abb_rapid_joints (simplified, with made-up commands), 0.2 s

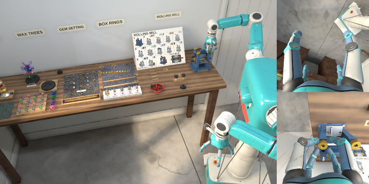R joints 64 120 -65 114 -68 84 -141, 298 -540 174, -2 0 -100, 88 -47 -2, 31, tips 0 -22 123, 22 0 123, 0 22 123, -22 0 123. L joints 124 104 -108 117 -68 92 -57, 348 431 227, 1 0 -100, 0 -100 0, 126, tips 0 73 123, 73 0 123, 0 -73 123, -73 0 123. Torso joints 415. Base. Camera 579 1159 1252, 13 -73 -67, -99 -13 -5
T_ROB_R: MoveAbsJ [64.4,120.2,-64.8,113.7,-68.0,84.0,-141.1], v10, fine, tool0;
T_ROB_R: g_MoveTo 30.7;
T_ROB_R: Set_thumb [0.0,-21.9,122.8];
T_ROB_R: Set_index [22.1,0.0,122.9];
T_ROB_R: Set_middle [0.0,22.3,123.3];
T_ROB_R: Set_ring [-22.3,0.0,123.0];
T_ROB_L: MoveAbsJ [124.1,104.2,-108.3,117.2,-67.9,92.2,-56.9], v10, fine, tool0;
T_ROB_L: g_MoveTo 126.1;
T_ROB_L: Set_thumb [0.0,72.7,123.1];
T_ROB_L: Set_index [72.8,0.0,123.1];
T_ROB_L: Set_middle [0.0,-72.8,123.1];
T_ROB_L: Set_ring [-72.8,0.0,123.1];
Set_torso [414.8];
Set_base [0.0,0.0,0.0];

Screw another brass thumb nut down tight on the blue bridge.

T_ROB_R: MoveAbsJ [64.3,120.3,-64.8,113.7,-68.0,83.9,-140.5], v10, fine, tool0;
T_ROB_R: g_MoveTo 23.3;
T_ROB_R: Set_thumb [0.0,-18.4,122.8];
T_ROB_R: Set_index [18.1,0.0,122.9];
T_ROB_R: Set_middle [0.0,17.3,123.3];
T_ROB_R: Set_ring [-17.8,0.0,123.0];
